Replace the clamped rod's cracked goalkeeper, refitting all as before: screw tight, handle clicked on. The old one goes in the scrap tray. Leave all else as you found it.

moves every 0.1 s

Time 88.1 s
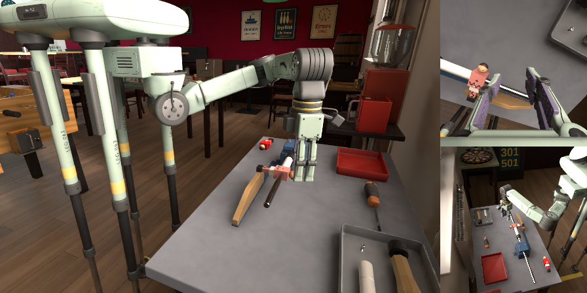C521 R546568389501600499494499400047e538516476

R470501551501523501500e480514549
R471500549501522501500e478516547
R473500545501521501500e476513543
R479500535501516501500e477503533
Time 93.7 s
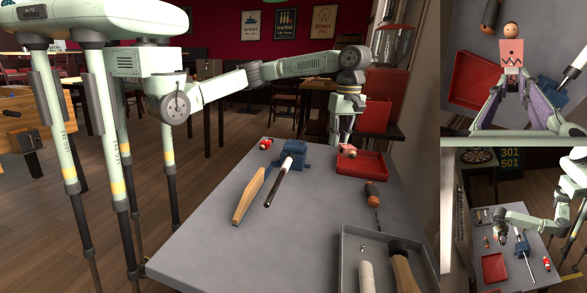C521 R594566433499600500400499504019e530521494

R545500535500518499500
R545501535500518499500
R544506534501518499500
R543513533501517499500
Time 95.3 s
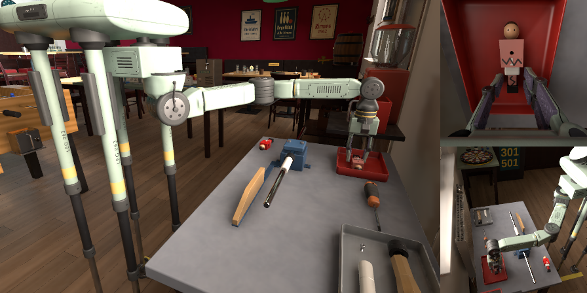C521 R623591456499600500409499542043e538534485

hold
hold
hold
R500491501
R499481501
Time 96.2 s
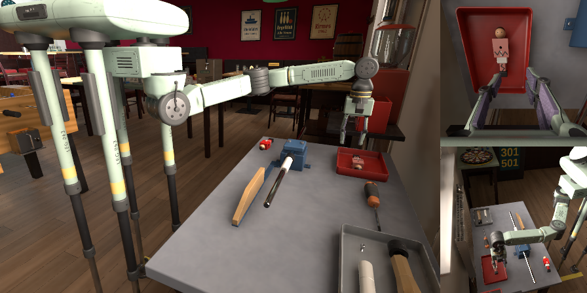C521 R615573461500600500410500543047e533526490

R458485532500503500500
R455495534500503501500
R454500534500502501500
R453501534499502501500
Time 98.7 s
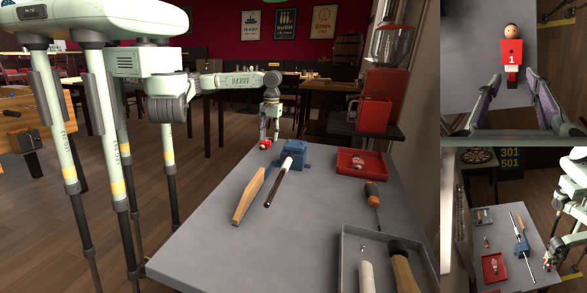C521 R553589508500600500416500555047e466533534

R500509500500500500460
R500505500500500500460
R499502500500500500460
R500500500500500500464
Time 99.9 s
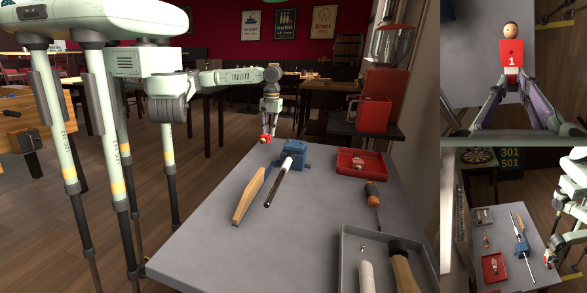C521 R552581506501600500415500553019e466531533

R495451483500495500500
R492454473500491500500
R488469461500487501500
R486483451499483501500
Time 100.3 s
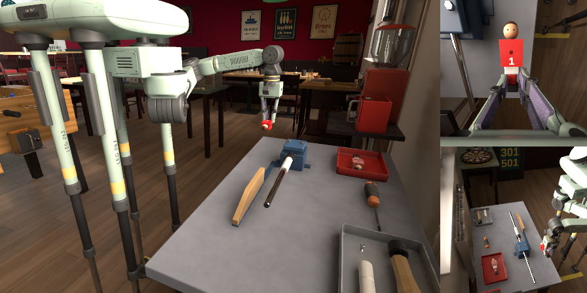C521 R548564493500600501408500540019e467519531

R484494447499482500500
R483498445499481500500
R482500443499480500500
R483501444499481500500
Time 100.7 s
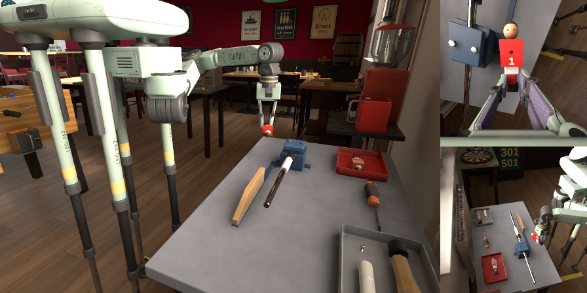C521 R541563470501600501401500513019e471512529

R483501444499481500500
R483501443499481501500e530488488
R483501444499480501500e539500489
R483500444499480500500e544503486
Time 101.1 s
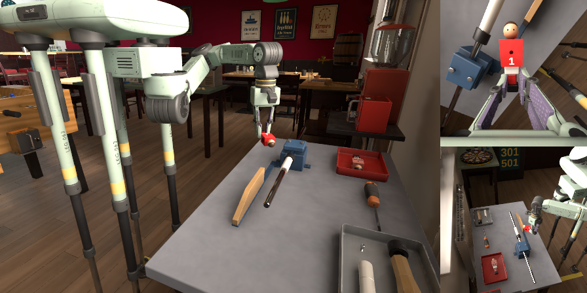C521 R534563446500600501401500484019e484506523

R483500444499481500500e548502481
R483501443499481500500e551501475
R483501443498481500500e551500469
R483500444499481500500e553502463
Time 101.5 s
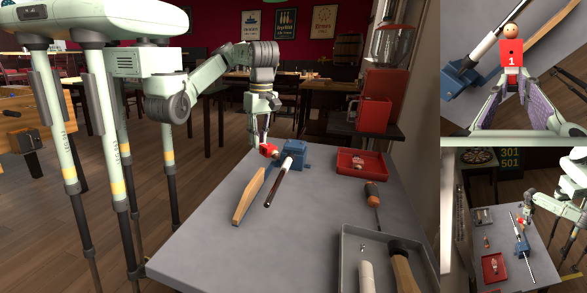C521 R526563423500600501409501457019e505506513

R483500443499480500500e554504457
R484501444499481500500e550504451
R483500444499481500500e544500447
R483500444499481500500e540502442
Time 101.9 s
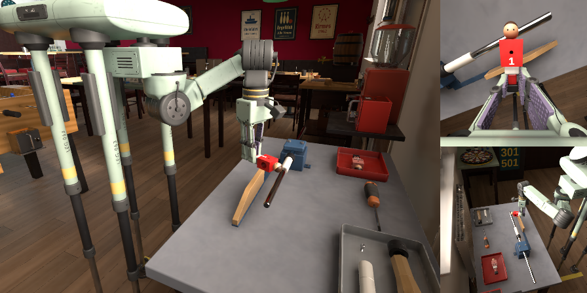C521 R519563399500600501425501434019e526506491

R483500445499481500500e535505440
R483501444499480500500e529503437
R483505444499480500500e523504437
R484511448499482500500e518508440
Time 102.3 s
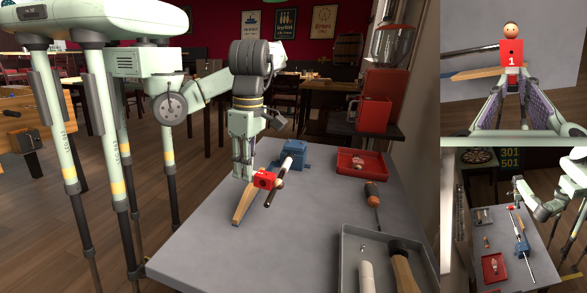C521 R512565376500600501446501416019e539507464

R488523459499486500500e512510454
R493532473499490499500e508510471
R497530488e505510487
R500523496
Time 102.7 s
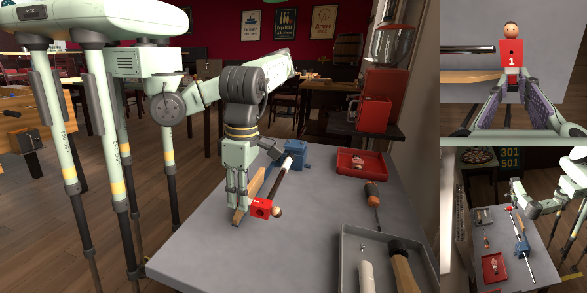C521 R509576366500600501456501410019e543511449

R501512500499500500500
hold
hold
hold
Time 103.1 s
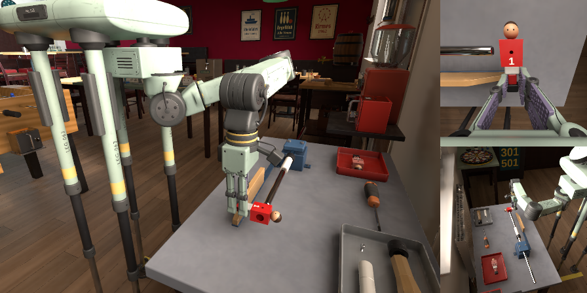C521 R509578366500600500456500410019e543512449

R503500505500501500500
R506500509
R507499511500501501500
R506499512
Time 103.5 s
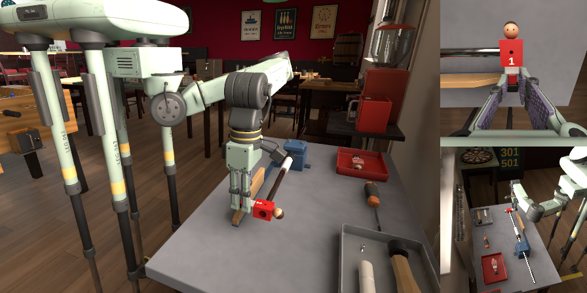C521 R511578369499600500455500411019e543513453

R506500514
R508501517
R512500524
R515500531
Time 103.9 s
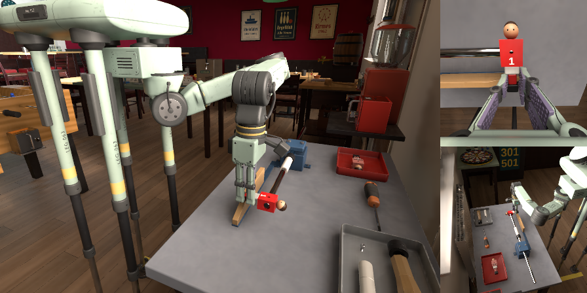C521 R515578378499600500455500411019e542514462

R517500535
R517500536
R517500536
R517500536
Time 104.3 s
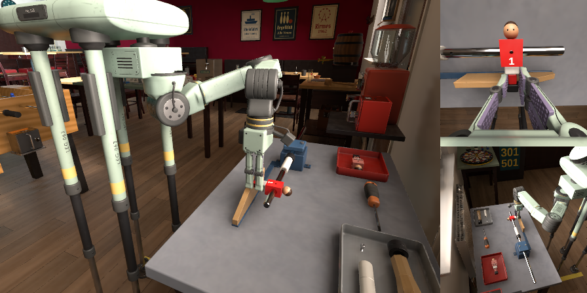C521 R522578394499600500455499411019e536516481

R517500536
R516500535e481510535
R515501533501500499500
R514501530
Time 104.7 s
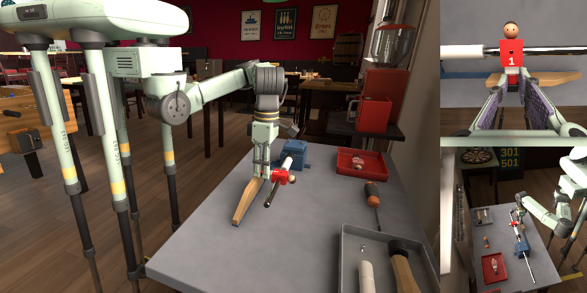C521 R529578408500600500455500411019e528520497

R510500521
R507500513
R504500506
R501500502500500500522
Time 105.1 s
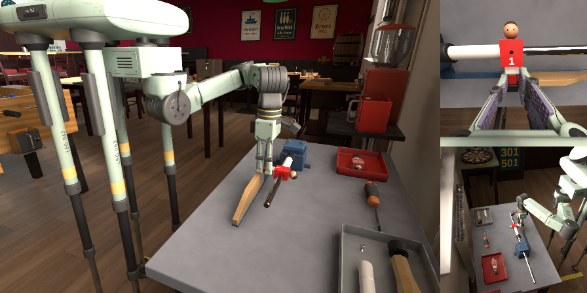C521 R531578413500600500454500411019e523522503

hold
hold
hold
hold
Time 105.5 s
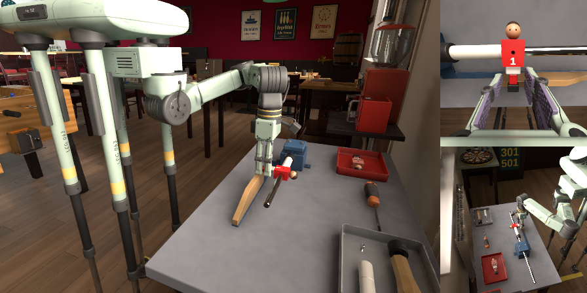C521 R532578413500600500455500411041e523522503

hold
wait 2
R501492499
R502483497500498500482
R508479486500489500500
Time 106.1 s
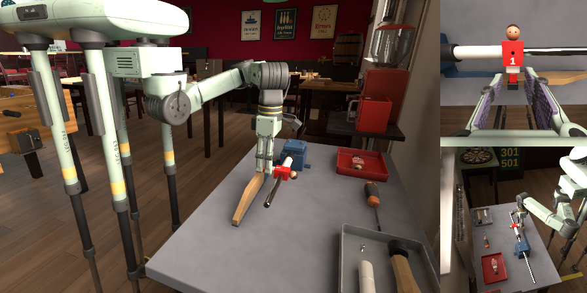C521 R532575413500600500456500410041e523520502

R516480473500479500500
R523486461500470501500
R527492453500464500500
R529498451500461500500e522484451
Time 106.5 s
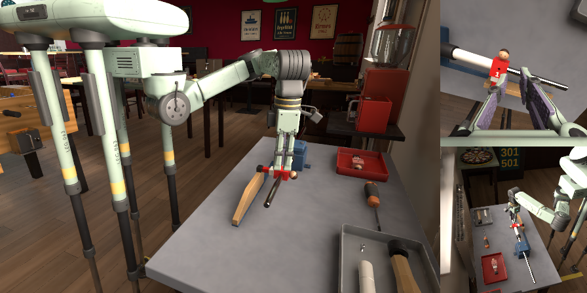C521 R541569398499600501495501400023e531510487

R530499450499460499500e523498451
R530500450499461499500e522507451
R530501450500461499500e517502450
R530501450500461499500e512497449
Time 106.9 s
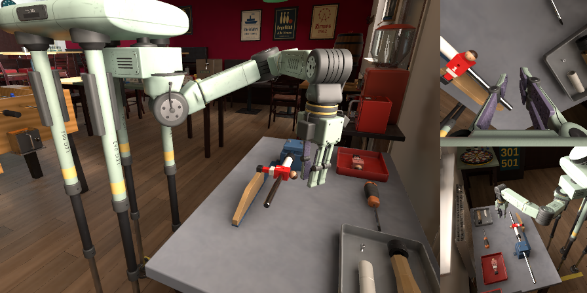C521 R553568377499600501550501413023e540510466

R530501450499460499500
R529504452499461499500
R529509452500462499500
R523520460500469499500
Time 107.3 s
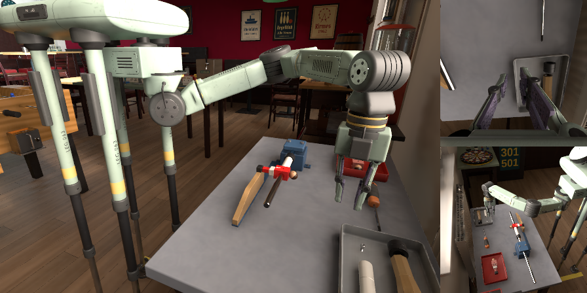C521 R566570356499600500589501454023e542509443

R518530470499477499500
R511530484499487499500
R505524494499494499500
R501514499
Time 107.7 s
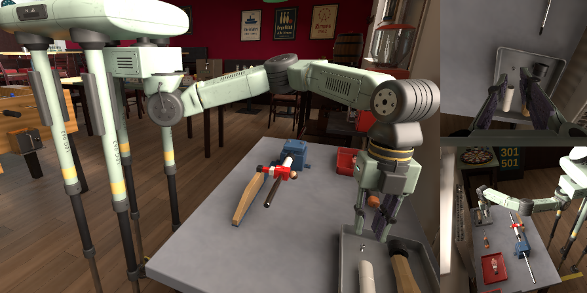C521 R571581347499600500597501476023e543515433

R500506501500500499500
hold
R500500500
R500501500500500500495
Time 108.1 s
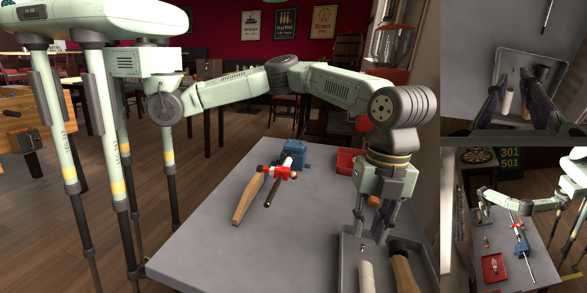C521 R571582347500600500597500476023e544516434

R500505500
R500510499
R499515499
R499516500
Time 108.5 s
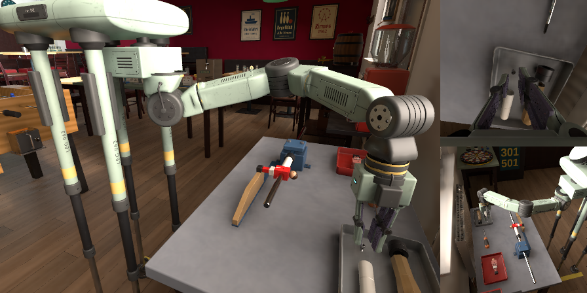C521 R570587347500600500597500476018e544517433

R500512500
R501506500
R500503500
hold
